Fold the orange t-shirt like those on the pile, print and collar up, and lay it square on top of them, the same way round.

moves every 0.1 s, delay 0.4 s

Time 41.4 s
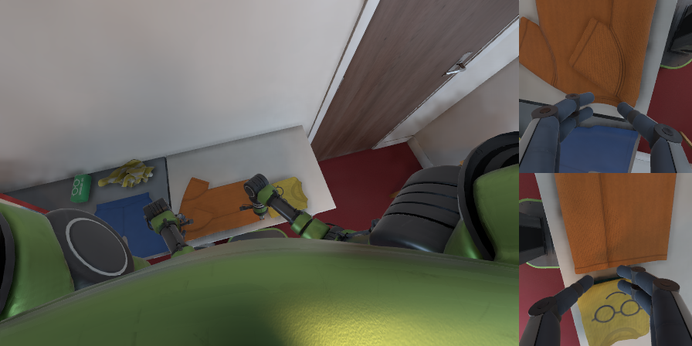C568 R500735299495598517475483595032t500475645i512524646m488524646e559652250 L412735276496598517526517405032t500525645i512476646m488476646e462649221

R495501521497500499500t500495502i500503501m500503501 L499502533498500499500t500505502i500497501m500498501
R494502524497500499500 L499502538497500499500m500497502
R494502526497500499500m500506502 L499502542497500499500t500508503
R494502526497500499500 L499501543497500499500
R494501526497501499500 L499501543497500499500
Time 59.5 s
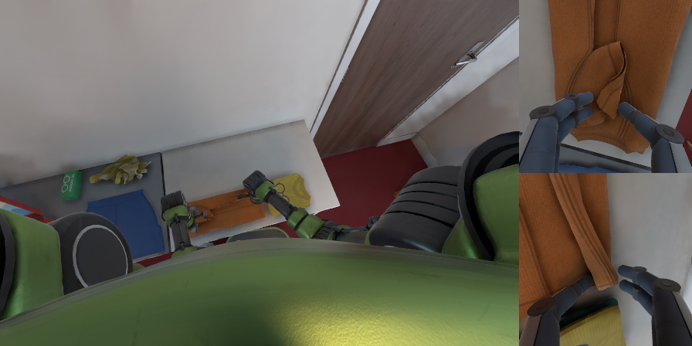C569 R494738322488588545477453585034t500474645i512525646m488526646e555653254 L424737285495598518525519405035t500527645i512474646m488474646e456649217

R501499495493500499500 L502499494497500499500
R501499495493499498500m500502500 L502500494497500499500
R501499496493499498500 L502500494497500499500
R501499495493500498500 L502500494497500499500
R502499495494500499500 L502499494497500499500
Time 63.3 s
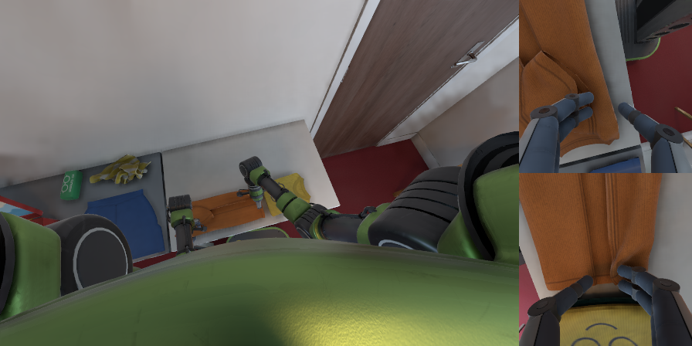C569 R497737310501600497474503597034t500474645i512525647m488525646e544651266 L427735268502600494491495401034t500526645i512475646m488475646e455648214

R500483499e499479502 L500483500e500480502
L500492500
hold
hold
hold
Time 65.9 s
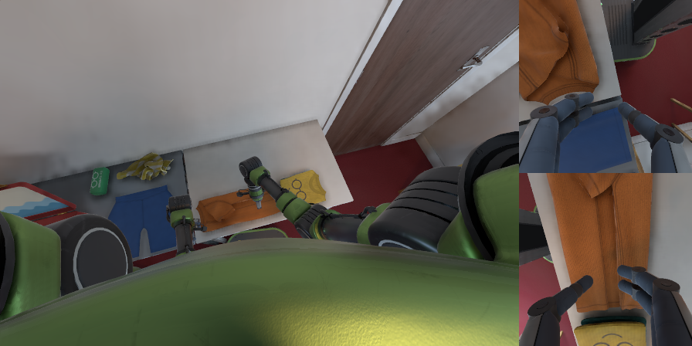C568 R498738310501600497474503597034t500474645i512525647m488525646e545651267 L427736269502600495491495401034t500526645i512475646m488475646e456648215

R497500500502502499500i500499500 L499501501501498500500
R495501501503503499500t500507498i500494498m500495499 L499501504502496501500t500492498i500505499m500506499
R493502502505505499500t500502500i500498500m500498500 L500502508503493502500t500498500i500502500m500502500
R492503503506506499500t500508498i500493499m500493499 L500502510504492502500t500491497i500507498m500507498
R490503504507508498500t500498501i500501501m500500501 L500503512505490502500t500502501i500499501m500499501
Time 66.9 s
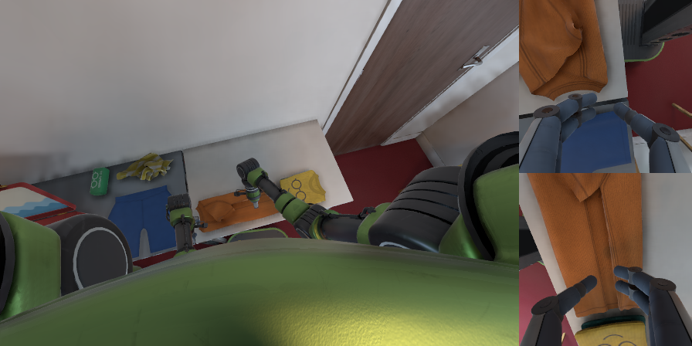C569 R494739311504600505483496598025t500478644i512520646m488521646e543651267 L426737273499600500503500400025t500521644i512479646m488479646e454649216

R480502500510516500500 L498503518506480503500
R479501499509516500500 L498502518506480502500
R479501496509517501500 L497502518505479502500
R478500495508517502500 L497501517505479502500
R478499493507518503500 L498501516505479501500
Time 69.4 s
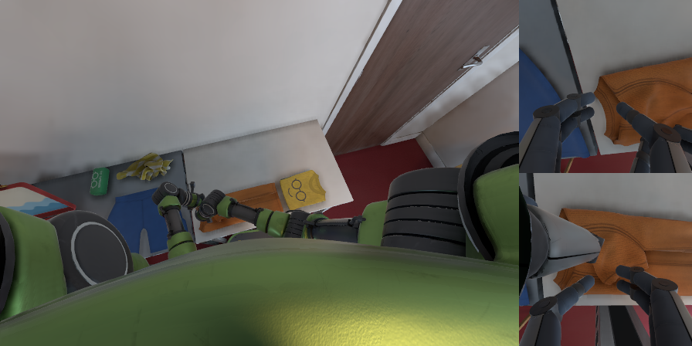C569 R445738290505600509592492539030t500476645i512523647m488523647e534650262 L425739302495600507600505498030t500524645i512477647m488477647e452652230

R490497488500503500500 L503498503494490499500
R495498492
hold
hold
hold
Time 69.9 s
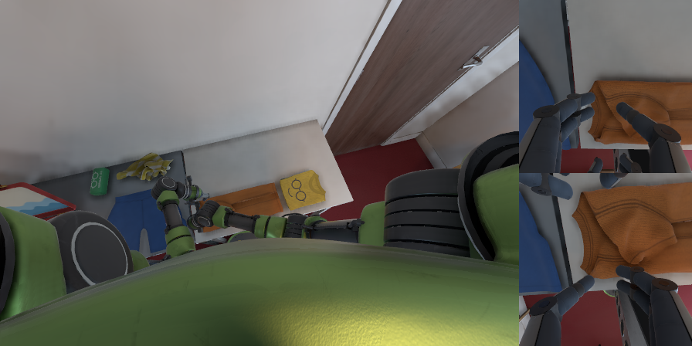C569 R436737278499600505596500527030t500476645i512523647m488523647e532650260 L427737308501600497598500521030t500524645i512477647m488477647e449652234

hold
hold
R501502499 L501501499
R501508499e501509500 L501508499e500509500
R501517499e501518500 L501517499e500518500
R501524499e501525500 L501524500e500525500
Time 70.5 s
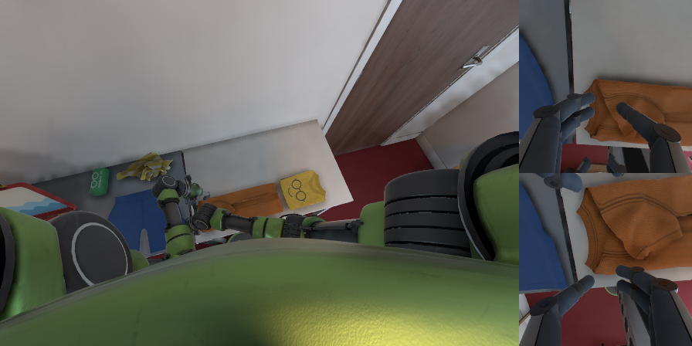C569 R435736277499600505597499526030t500476645i512523647m488523647e531649260 L427737308501600495597500525030t500524645i512477647m488477647e448652235

R501526500e501526500 L501526500e500526500
R501523500e502526500 L501523500e500526499
R501515500e502519500 L501515499e501518499
R501507499
hold
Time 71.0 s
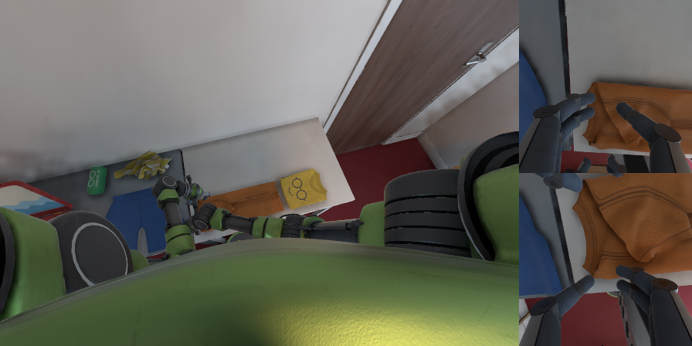C569 R435737277499600505597499526030t500476645i512523647m488523647e531649260 L427737308501600495597500525030t500524645i512477647m488477647e448652235

hold
hold
hold
hold
R501503500 L501503499
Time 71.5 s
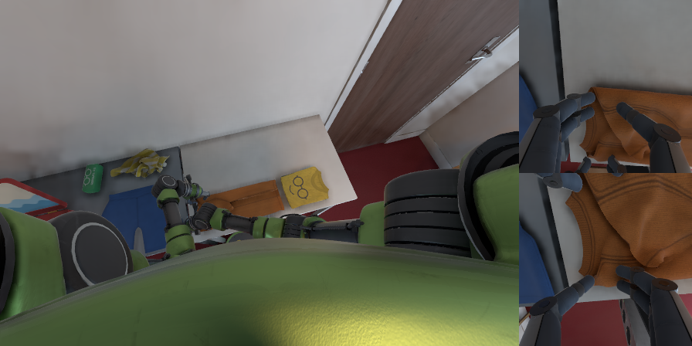C569 R435736277499600505597499526030t500476645i512523647m488523647e531650260 L427737308501600495597500525030t500524645i512477647m488477647e448652235

R501505500500500501500 L501506499
R502507501 L502509499500499500500
R502505501 L502510499
R502504501 L502510499
R501504500 L502509499
R501503500 L502507499
L501504499
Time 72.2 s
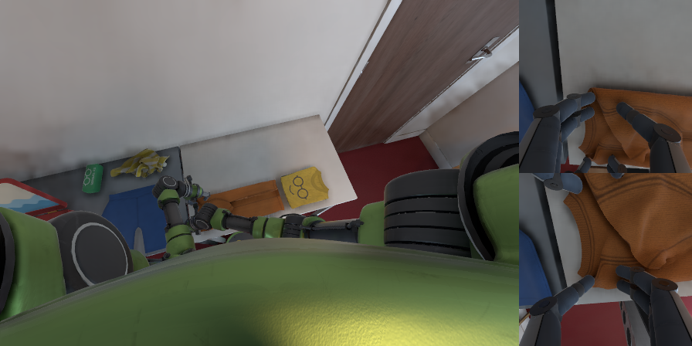C569 R436738277499600505597500526030t500476645i512523647m488523647e531649260 L428739308502600495597500526030t500524645i512477647m488477647e448652235

L501503498500500501500
R501501500
L501502499
R500501500 Lt500501501
R500501500
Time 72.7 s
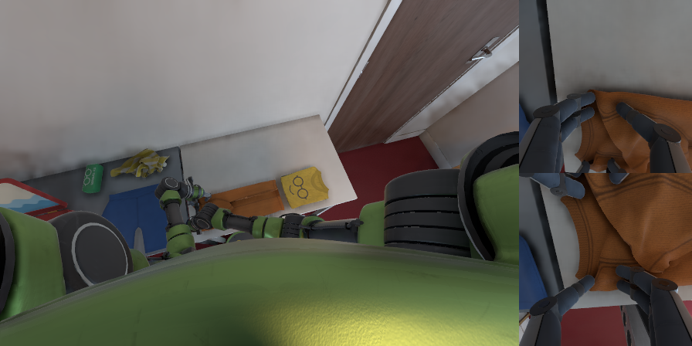C568 R436740278499600505597500526030t500476645i512523647m488523647e530649260 L428742308502600495597500526029t500523645i512477647m488477647e448652236

R500502499 Lt500502501
R501502499
R501503499 Lt500502501
R501503500 L500501498
R500503500
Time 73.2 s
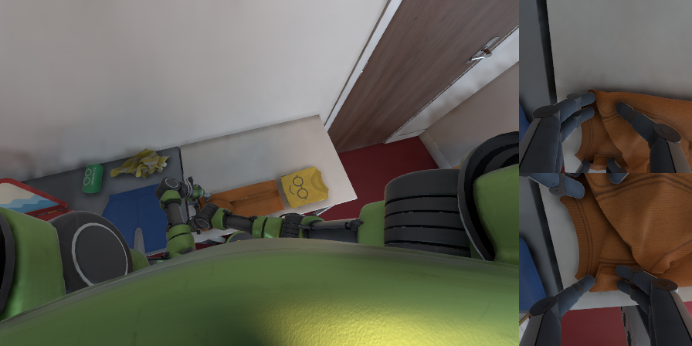C568 R436740278499600505597500526030t500476645i512523647m488523647e530649260 L428742308501600495597500526029t500523645i512477647m488477647e448652236

R501503500 Lt500502501
L501502499t500502501
hold
hold
hold
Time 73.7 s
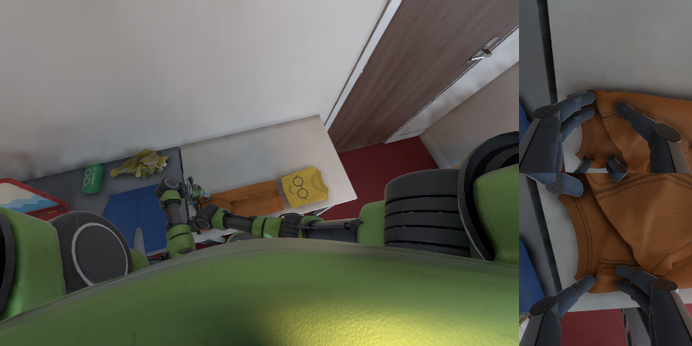C568 R435741278498600505597500526030t500476645i512523647m488523647e529649261 L428742308501600495597500526030t500524645i512477647m488477646e448652236

hold
Rt500504500i500495500m500496500 Lt500496500i500505500m500505500
Lt500495500
Rt500505500i500495500m500496500 Li500505500m500505500
Rt500505500i500495500m500496500 Lt500495500i500505500m500505500
Rt500505500i500495500m500496500 Lt500496500i500506500m500505500
R501503499t500505500i500495500 Lt500496500i500506500m500505500
Rt500505500i500495500m500497501 Lt500496500i500506499m500505500
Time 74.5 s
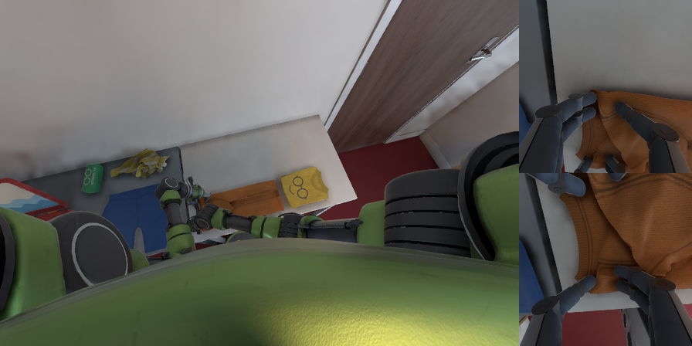C568 R435742278499600505597500526023t500479645i512519647m488520646e529649261 L428742308501600495597500526022t500520645i512481647m488481647e447652236

Rt500505500i500495500m500497501 Lt500496500i500506499m500505500
R501502499t500505500i500495500m500497501 Lt500496501i500506500m500505500
Rt500505500i500494500m500496501 Lt500496500i500505500m500505500
Rt500505500i500494500m500496501 Lt500501500i500506500m500506500
Rt500506499i500494499m500495500 Li500507499m500506500
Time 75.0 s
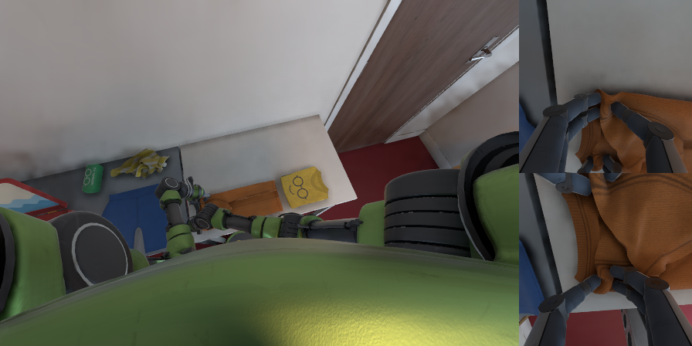C568 R435742278499600505597500526011t500486646i512513647m488516646e529649261 L428742308501600495597500526011t500515645i512487647m488488647e447652236

Rt500506499i500493499m500495500 L500502498i500508499m500507499
Rt500506499i500493499m500495500 Li500507499m500507499
Rt500507497i500494498m500496499 Li500505499m500503499
Rt500521488i500483491m500485493 Lt500487494i500512494m500511494
Rt500532479i500474485m500476487 Lt500474487i500521488m500520488
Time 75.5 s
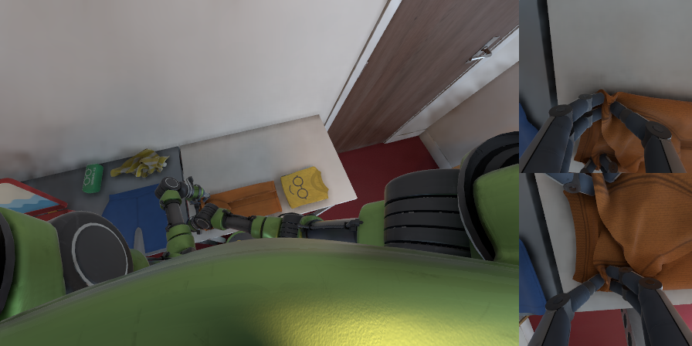C568 R435741278498600505597500526001t500491646i512508647m488511647e529649261 L428742308501600495597500526005t500515645i512492648m488494648e447652236

R502502499t500534476i500471483m500473486 Lt500467480i500527483m500525484
Rm500475486 Lt500469481
hold
R502502499
L501502499
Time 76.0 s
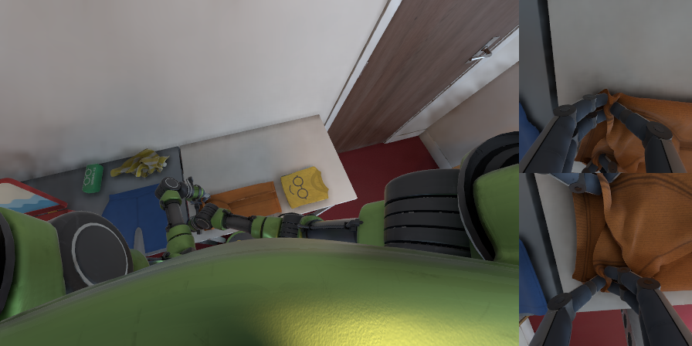C568 R435742278498600505597500526000t500494645i512507647m488507645e529649261 L428742308501600495597500526000t500512644i512497646m488500645e448652236

R502503499
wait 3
L500502499
hold
hold
R501502499
hold
hold
R502503499
hold
hold
R502500499 L501499499
R503496500 L502495499
R505492500 L503491500
R506488500 L504487500
R507484500 L506484501
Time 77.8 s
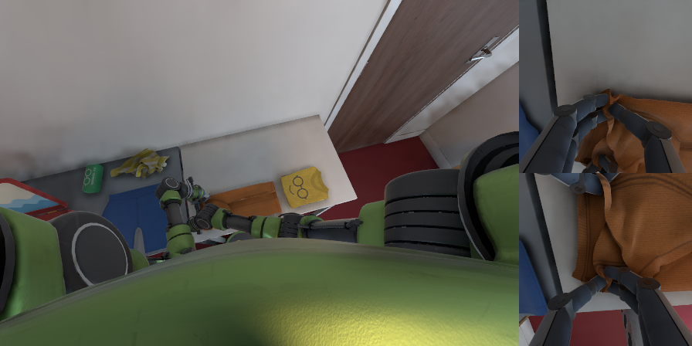C568 R435742278498600505597500526000t500494645i512507647m488507645e529649261 L428742308501600495597500526000t500512643i512497646m488500645e448652236

R508482501 L508481501
R510480501 L510479501
R512478502 L511477502
R514478502 L512477503500500499500
R514477503 L514477503
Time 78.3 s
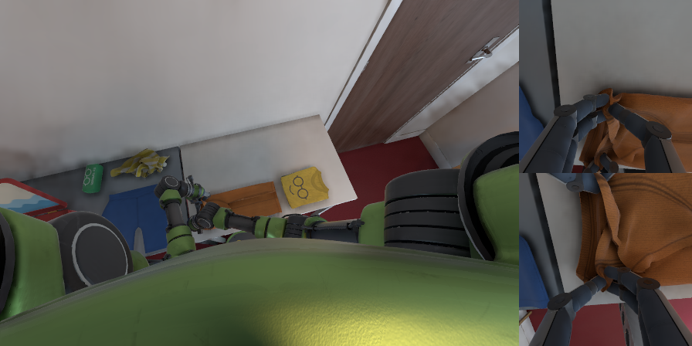C569 R437737278498600505597500526000t500494645i512507647m488507645e533650260 L429737308501600495596500526000t500512643i512497646m488500645e449652234

R516477503500500501500 L516477503499500501500
R517477504500500502500 L517476503499500502500
R520477504500500503500 L520476504499500503500
R522477504499500503500 L522476505499500503500
R524478505499500503500 L524477506500500503500
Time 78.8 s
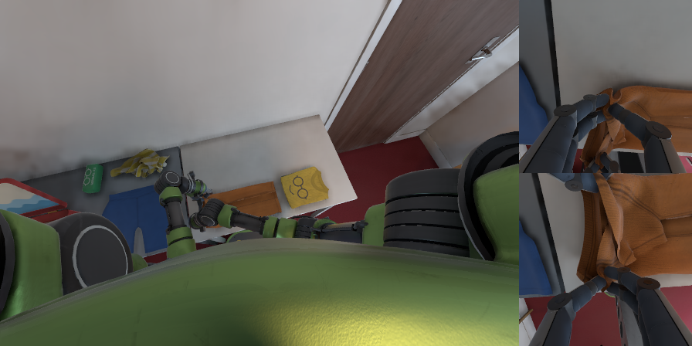C569 R443727280498600505597501526000t500494645i512507647m488507645e542652258 L435727310501600495597500526000t500512643i512497646m488500645e449652230

R525479506499500503500 L525479506500500503500
R526481506499500504500 L526481506499500504500
R526484506499500504500 L526484506499501504500
R527486506499500504500 L527486506499501504500
R527488506499500504500 L527488506499500504500
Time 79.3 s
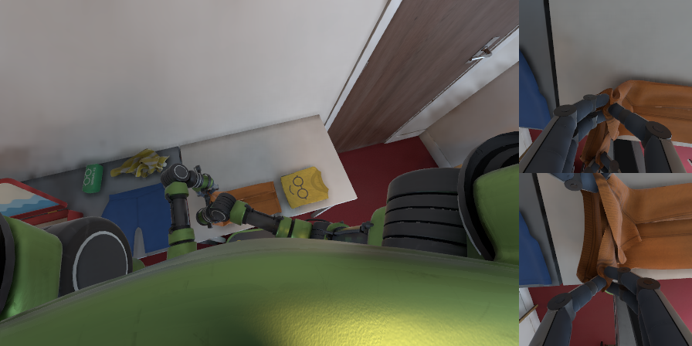C569 R452717282493600504596506526000t500494645i512507647m488507645e553653254 L444717312496600493596505526000t500512643i512497646m488500645e448652227

R528490506499500505500 L529489507499500504500t500471482
R528491507499500505500 L529490507499500505500
R527492506499500505500 L528492507499500504500
R525494506499500504500 L525494506499500504500
R523496505499500503500 L522495505499500503500
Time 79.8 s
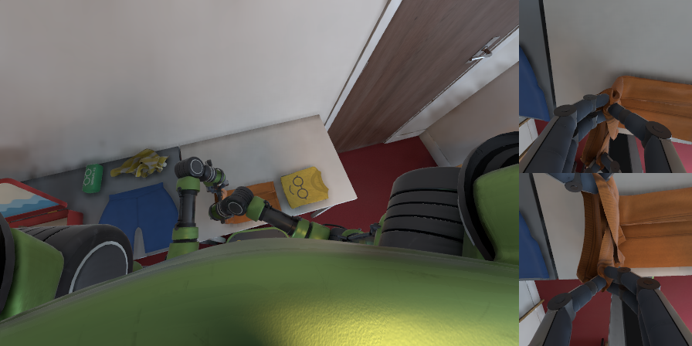C569 R464711285486599502596513526000t500494645i512507647m488507645e565652249 L455711315489599491596513525000t500511643i512497646m488500645e445652229

R520497505500500503500 L520496505499500503500
R516498504500500502500 L516497503
R513498502500500502500 L513498503500500502500
R508499501 L508499501
hold
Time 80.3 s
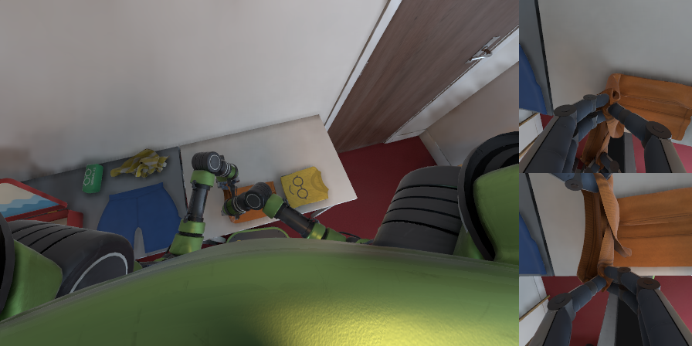C569 R474708288480598500595519525000t500494645i512507647m488507645e571650241 L466708318483598490595519525000t500511643i512497646m488500645e443652234

hold
hold
R500500499
hold
hold
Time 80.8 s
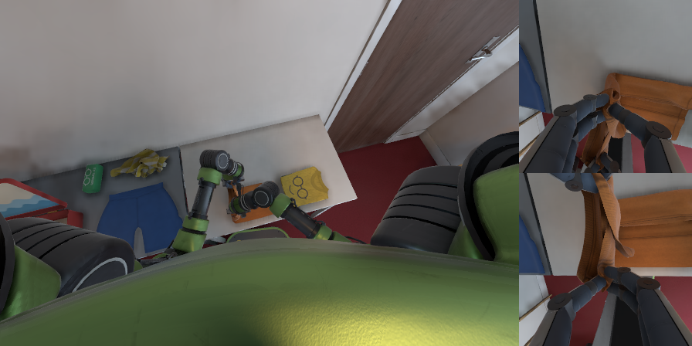C569 R478708289478598500594521525000t500494645i512507647m488507645e573650239 L469708319481598489595521525000t500511643i512497646m488500645e443653236

R500500499
hold
hold
R500500499
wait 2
R504500500500499501500 L504500500
R508501501 L509501501499500501500
R513502503499500502500 L513502503499500503500
R516503504499500503500 L517503504499500503500
R520504504499500504500 L520504505499500504500
R522506505499500505500 L523506505499501504500
R524508506499500505500 L525507506499501505500
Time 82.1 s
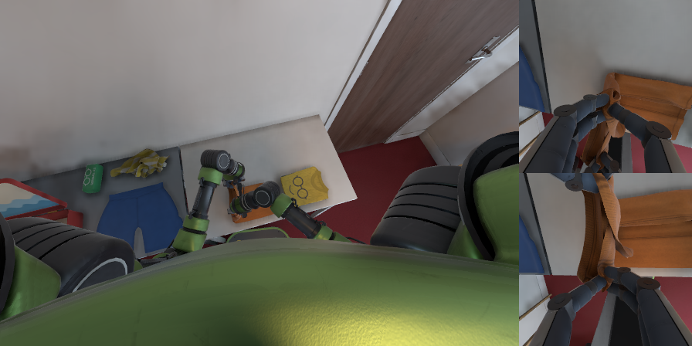C569 R479708289478597500594522526000t500494645i512507647m488507645e573649237 L471708319481597489594522525000t500511643i512497646m488500645e444653238

R525509506498499505500 L525508506499500505500
R525510505498499505500 L525509506499500505500
R524510505498499505500 L524511506499500505500
R523511505499500506500 L523511506499500505500
R522512505499500506500 L523512505499500505500
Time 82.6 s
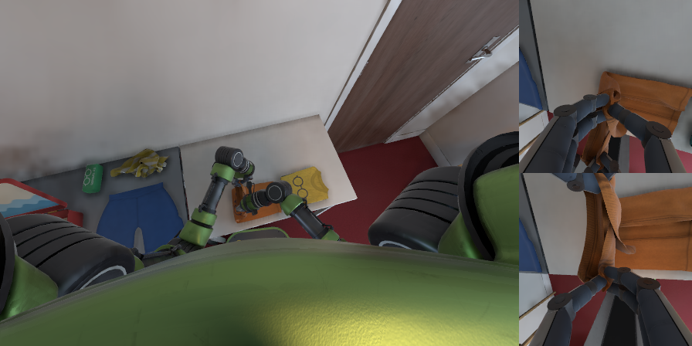C569 R488711292471596498592529525000t500494645i512507647m488507645e572648230 L480711322474596487593529524000t500511643i512497646m488500645e446653246

R521513504499500505500 L522513505499500505500
R520514504499500504500 L520514504499500505500
R519515504499500504500 L519514504499500504500
R518516504499500504500 L519516504499501504500
R518518504499500504500 L518518504499500504500
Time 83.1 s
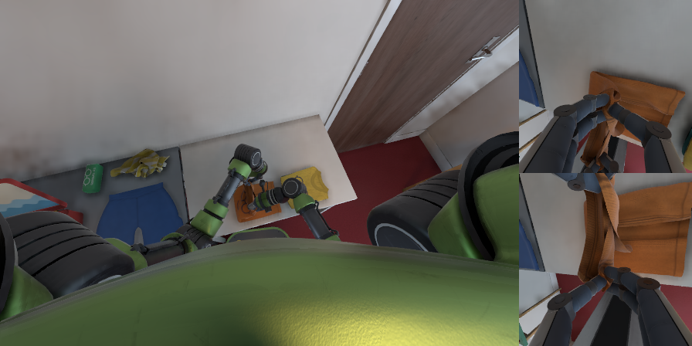C569 R498716294463593495589537525000t500494645i512507647m488507645e565647224 L490716325466593485590537523000t500511643i512497646m488500645e452651254

R517519504499500504500 L518519504499500504500
R516520504499499504500 L516519504499500504500
R514519503499499504500 L514519503499501504500
R512518502499500503500 L512517502500500503500
R510516501499500502500 L510515502500500503500
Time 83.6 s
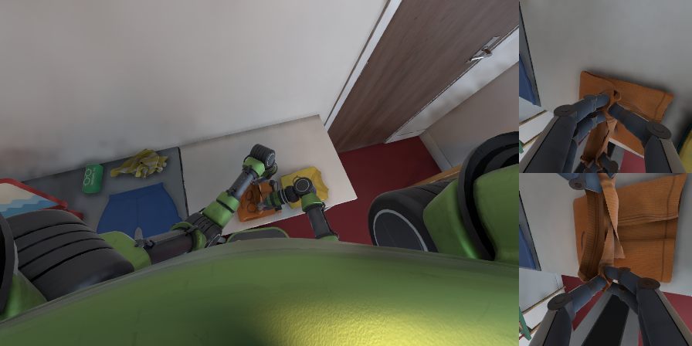C569 R506723297456590494587544524000t500494645i512507647m488507645e558648226 L499723327459590483587544522000t500511643i512497646m488500645e459649263

R507513501499500502500 L508512501500500502500
R505510501 L505510501
R503506500
L501502499500500500500
L500500499
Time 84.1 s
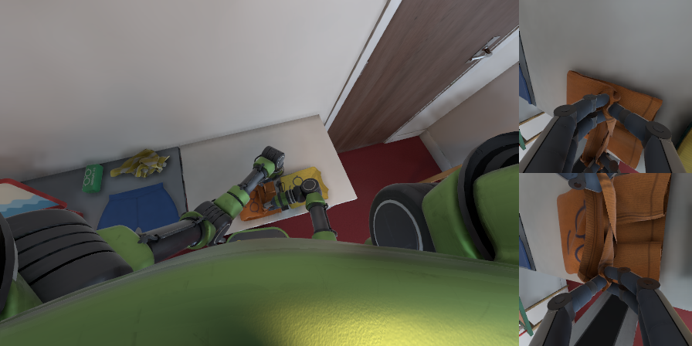C569 R512731298451587492584549524000t500494645i512507647m488506645e554650231 L504731328454587482585549521000t500511643i512497646m488500645e466646270

hold
hold
R500500499
hold
hold
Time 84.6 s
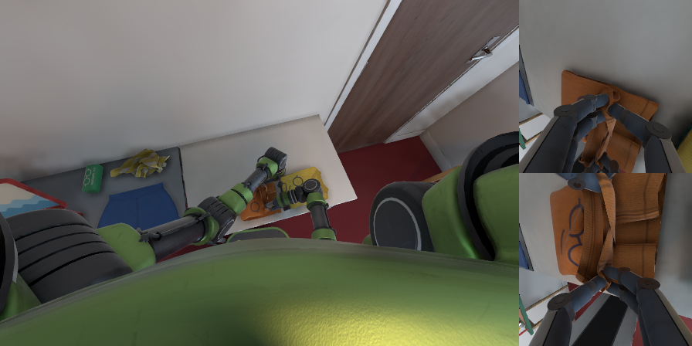C569 R513733298451587491583550524000t500494645i512507647m488506645e553650233 L505733328453587482584550521000t500511643i512497646m488500645e467645271

L499500499
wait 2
Rt500529481i500475486m500480489 Lt500475485i500521487m500519488
R500500498t500511492i500492494m500494496 L500500499t500489494i500504495m500502496
R501501498501500499500t500489499i500511499m500512500 L501501498501500499500t500508501i500485500m500482501
R502501497t500480501i500518500m500518501 L502501498t500515503i500479501m500476502
R502501498501500498500t500478502i500520501m500520502 L502501498501500498500t500518504i500479501m500475502
R503501498501501498500t500487501i500512501m500511501 L503501499501500498500t500511502i500488501m500487501
R503501499501501496500t500496500i500504500 L503501499501500496500t500503500i500496500m500496500
R504501499502500494500t500501500m500500501 L504500500502500494500
R504501500502500492500i500499500m500499500 L504500500502500492500i500501500
